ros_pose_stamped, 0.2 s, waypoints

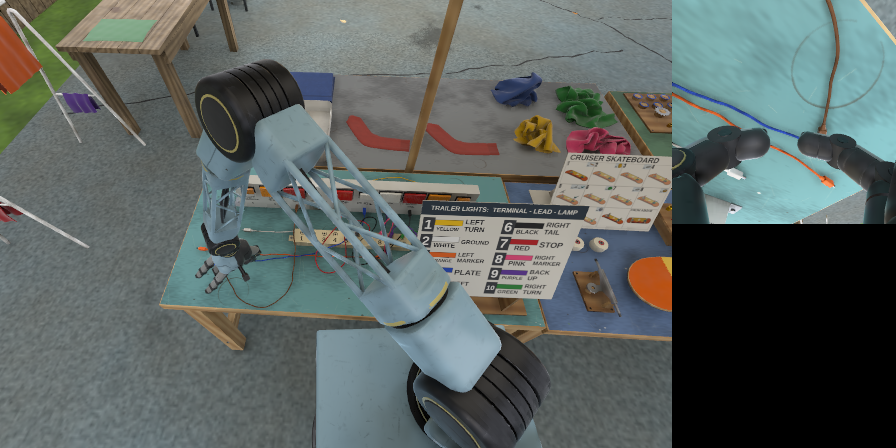R 498 517 929, 17 10 -98, -51 86 -1, 23, tips 0 -24 158, 30 119 162, 0 22 160, -30 125 157. Base. Head -2 57. Camera 11 202 1910, 55 -2 -84, -3 -100 0
pose: {position: {x: 0.4982, y: 0.5167, z: 0.9286}, orientation: {x: -0.263, y: 0.960, z: 0.023, w: 0.097}}
gripper: {position: 0.0232}
thumb: {thumb_x: 0.0000, thumb_y: -0.0244, thumb_z: 0.1580}
index: {index_x: 0.0303, index_y: 0.1187, index_z: 0.1622}
middle: {middle_x: 0.0000, middle_y: 0.0221, middle_z: 0.1599}
ring: {ring_x: -0.0303, ring_y: 0.1249, ring_z: 0.1569}
base: {forward: 0.0000, left: 0.0000, turn_left: 0.000}
head: {pan: -0.027, tilt: 0.988}

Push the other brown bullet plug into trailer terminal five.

pose: {position: {x: 0.4969, y: 0.5293, z: 0.9304}, orientation: {x: -0.271, y: 0.956, z: 0.029, w: 0.111}}
gripper: {position: 0.0231}
thumb: {thumb_x: 0.0000, thumb_y: -0.0242, thumb_z: 0.1580}
index: {index_x: 0.0303, index_y: 0.1242, index_z: 0.1566}
middle: {middle_x: 0.0000, middle_y: 0.0227, middle_z: 0.1597}
ring: {ring_x: -0.0303, ring_y: 0.1242, ring_z: 0.1568}
head: {pan: -0.029, tilt: 0.987}
